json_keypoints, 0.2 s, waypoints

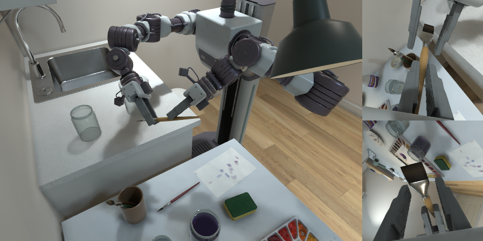R 563 301 1055, -11 78 -62, -53 -57 -62, 42. L 523 318 1072, 81 -14 -56, -53 -57 -63, 12. Camera 745 780 1522, -37 -64 -67, -86 51 -1
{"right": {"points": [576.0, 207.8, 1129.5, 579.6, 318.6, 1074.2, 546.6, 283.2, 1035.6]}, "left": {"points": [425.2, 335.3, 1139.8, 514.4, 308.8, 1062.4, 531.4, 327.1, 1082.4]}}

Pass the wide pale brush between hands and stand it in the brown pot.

{"right": {"points": [576.4, 207.5, 1129.8, 569.2, 306.8, 1062.0, 557.5, 294.2, 1048.4]}, "left": {"points": [425.0, 335.4, 1139.8, 517.4, 312.3, 1066.1, 528.1, 323.7, 1078.6]}}
